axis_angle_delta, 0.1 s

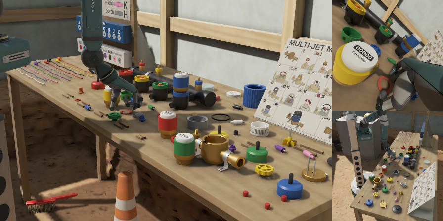R 352 -314 6, 0 0 -100, 65 -76 0, 30, tips 16 16 107, 16 78 107, 6 44 74. Base. Camera -943 -1023 504, 87 37 -32, 39 -92 1

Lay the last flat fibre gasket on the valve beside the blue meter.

position: 0.0 0.0 -1.0; rotation: -0.27 -0.90 0.34 0.2; thumb: 0.0 0.0 0.0; index: 0.0 0.0 0.0; middle: 0.0 0.0 0.0
base: 0.0 0.0 0.0
